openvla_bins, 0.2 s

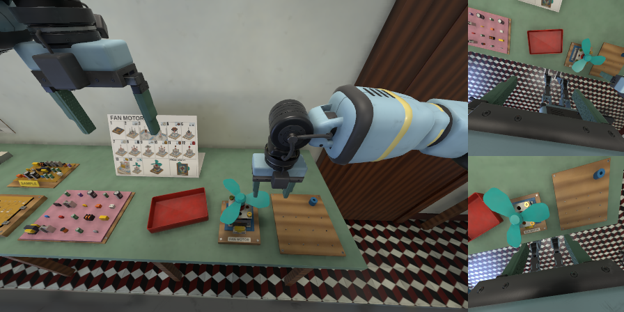R 98 98 419, 0 74 68, 100 2 -3, 70. L -201 -53 275, 0 74 67, 100 2 -3, 110. Base. Head 2 42. Camera 608, 0 -74 -67

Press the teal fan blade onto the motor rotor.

154 138 116 128 128 128 162 128 128 128 128 128 128 255 128 128 128 128 128
